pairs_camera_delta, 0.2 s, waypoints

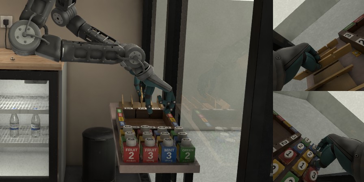R 77 66 1597, -4 97 22, 96 -2 27, 42, tips 15 18 124, 24 75 125, 6 76 125, -10 40 66. L 26 15 2208, -5 97 23, -100 -4 -5, 0, tips 15 -39 124, 24 -53 126, 6 -54 125, -10 -41 60. Base. Camera 582, 4 -97 -22

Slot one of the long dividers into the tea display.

R: position x=+0 y=+0 z=+0 grip=+1 thumb thumb_x=+0 thumb_y=+1 thumb_z=+0 index index_x=+0 index_y=+0 index_z=+0 middle middle_x=+0 middle_y=+0 middle_z=+0 ring ring_x=+0 ring_y=+0 ring_z=+0 | L: position x=+6 y=-21 z=-33 rotation rx=-0.3 ry=+0.1 rz=-0.4 thumb thumb_x=+1 thumb_y=-10 thumb_z=-4 index index_x=-2 index_y=+6 index_z=-2 middle middle_x=+0 middle_y=+4 middle_z=-2 ring ring_x=+0 ring_y=-1 ring_z=-2 | base forward=+0 left=+0 turn_left=+0.0
